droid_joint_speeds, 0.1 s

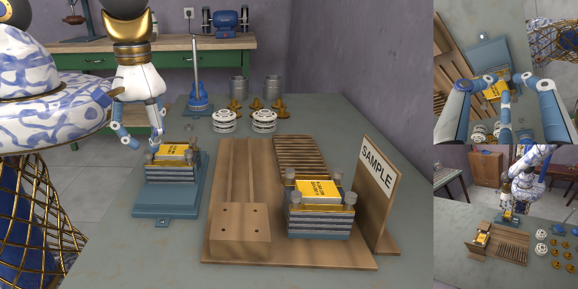R joints -37 46 -68 134 65 48 148, 362 -112 113, 0 0 -100, -68 74 0, 31, tips 0 -23 147, 20 11 147, -21 11 147. Torso joints 576. Base. Camera 541 -579 355, -9 88 -47, 100 8 -3

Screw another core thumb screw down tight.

[0.12, -0.34, 0.22, -0.05, -0.37, -0.21, -1.70, 0.78, 0.000, 0.000, 0.000, 0.000, 0.000, 0.000, 0.000, 0.000, 0.000, -0.003, 0.000, 0.000, 0.00]
